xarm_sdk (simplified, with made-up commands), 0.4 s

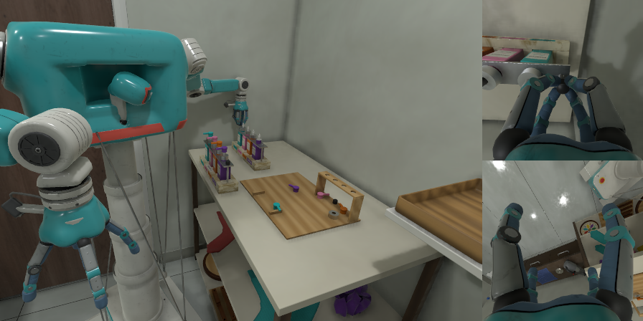R 485 -202 215, 0 0 -100, 0 100 0, 126, tips 0 -73 123, 72 0 123, 0 72 123, -72 0 123. L -215 723 153, 0 0 -100, -88 -48 0, 13, tips 0 13 124, 13 0 124, 0 -13 124, -14 0 123. Base. Camera 867 -232 542, -68 62 -40, 66 75 4
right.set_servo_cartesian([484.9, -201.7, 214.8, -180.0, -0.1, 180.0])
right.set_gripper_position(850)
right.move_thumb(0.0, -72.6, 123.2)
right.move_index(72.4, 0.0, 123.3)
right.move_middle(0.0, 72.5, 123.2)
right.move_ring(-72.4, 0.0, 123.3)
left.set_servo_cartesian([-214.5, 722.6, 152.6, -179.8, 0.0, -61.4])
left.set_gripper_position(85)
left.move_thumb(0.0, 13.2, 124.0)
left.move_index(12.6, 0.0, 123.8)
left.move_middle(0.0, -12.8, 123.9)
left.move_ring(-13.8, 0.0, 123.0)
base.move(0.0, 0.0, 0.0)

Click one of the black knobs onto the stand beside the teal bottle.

right.set_servo_cartesian([485.0, -201.7, 214.7, -180.0, -0.1, 180.0])
right.move_thumb(0.0, -72.5, 123.2)
right.move_index(72.3, 0.0, 123.3)
right.move_middle(0.0, 72.3, 123.3)
right.move_ring(-72.3, 0.0, 123.3)
left.set_servo_cartesian([-210.8, 721.6, 142.3, -180.0, 0.0, -61.2])
left.set_gripper_position(2)
left.move_thumb(0.0, 4.7, 119.5)
left.move_index(1.6, 0.0, 117.8)
left.move_middle(0.0, -0.3, 117.9)
left.move_ring(-4.8, 0.0, 119.0)
base.move(0.1, 0.0, 0.0)
